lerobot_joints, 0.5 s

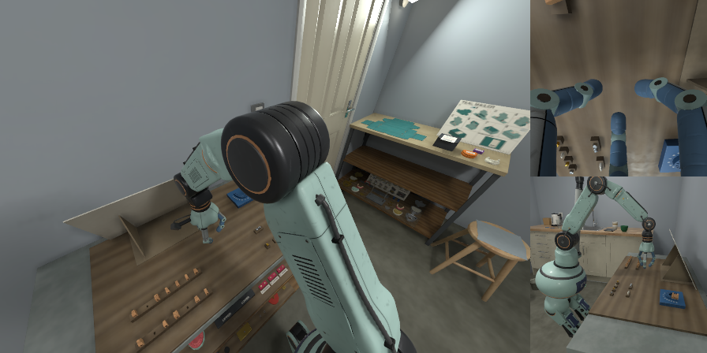R joints -8 20 103 -3 48 43, 462 59 89, 1 -2 -100, 83 -55 2, 40, tips 0 -28 146, 24 14 147, -24 14 146. Torso joints 239. Base. Camera 40 155 650, 60 -51 -61, -64 -77 0
{"j1.pos": -7.7, "j2.pos": 19.5, "j3.pos": 102.8, "j4.pos": -3.2, "j5.pos": 47.9, "j6.pos": 43.2, "grip.pos": 28, "thumb_x.pos": 0.0, "thumb_y.pos": -28.1, "thumb_z.pos": 146.5, "index_x.pos": 23.9, "index_y.pos": 14.3, "index_z.pos": 146.5, "middle_x.pos": -24.4, "middle_y.pos": 13.9, "middle_z.pos": 146.5, "t1.pos": 238.9, "forward.pos": 0.0, "left.pos": 0.0, "turn_left.pos": 0.0}

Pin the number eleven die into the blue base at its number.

{"j1.pos": -25.0, "j2.pos": 18.3, "j3.pos": 106.8, "j4.pos": -5.7, "j5.pos": 46.8, "j6.pos": 84.2, "grip.pos": 28, "thumb_x.pos": 0.0, "thumb_y.pos": -27.3, "thumb_z.pos": 146.3, "index_x.pos": 24.6, "index_y.pos": 14.7, "index_z.pos": 146.6, "middle_x.pos": -24.0, "middle_y.pos": 13.5, "middle_z.pos": 146.4, "t1.pos": 238.9, "forward.pos": -0.2, "left.pos": 0.1, "turn_left.pos": 0.0}
